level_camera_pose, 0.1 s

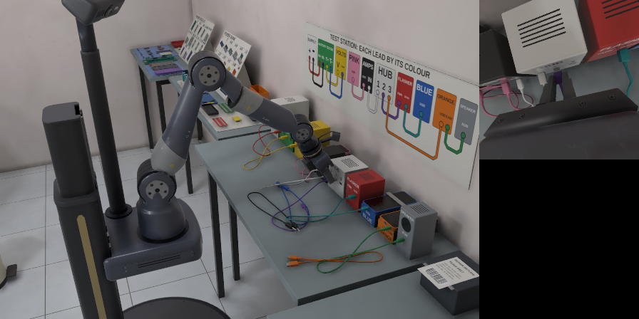R 258 778 1402, 45 88 16, 33 0 -94, 15. Base. Camera 1638, -2 45 89, 100 4 0
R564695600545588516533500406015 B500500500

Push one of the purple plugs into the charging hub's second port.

R567695602548586517533500406000
